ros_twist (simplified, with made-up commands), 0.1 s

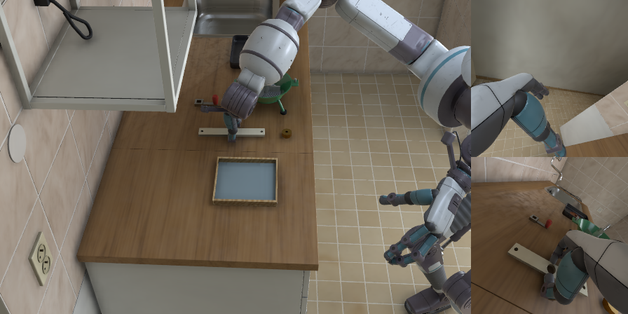R 708 -477 -1, 4 -2 -100, -45 -89 0, 13, tips 25 33 134, 26 80 135, 9 54 84. L 622 199 219, 67 -46 -59, -45 -88 17, 119, tips 21 14 152, 30 -130 154, 6 -130 154. Base. Camera 1248 831 1216, -28 -67 -68, -91 41 -3

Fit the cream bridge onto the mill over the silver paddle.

right_twist: {linear: {x: -0.007, y: -0.009, z: 0.142}, angular: {x: 0.00, y: 0.00, z: 0.00}}
right_gripper: {position: 0.000}
right_thumb: {thumb_x: 0.000, thumb_y: 0.000, thumb_z: 0.000}
right_index: {index_x: 0.000, index_y: 0.000, index_z: 0.000}
right_middle: {middle_x: 0.000, middle_y: 0.000, middle_z: -0.025}
left_twist: {linear: {x: 0.000, y: 0.000, z: 0.000}, angular: {x: 0.00, y: 0.00, z: 0.00}}
left_gripper: {position: 0.119}
left_thumb: {thumb_x: 0.000, thumb_y: 0.000, thumb_z: 0.000}
left_index: {index_x: 0.000, index_y: 0.000, index_z: 0.000}
left_middle: {middle_x: 0.000, middle_y: 0.000, middle_z: 0.000}
cmd_vel: {linear: {x: 0.000, y: 0.000}, angular: {z: 0.00}}
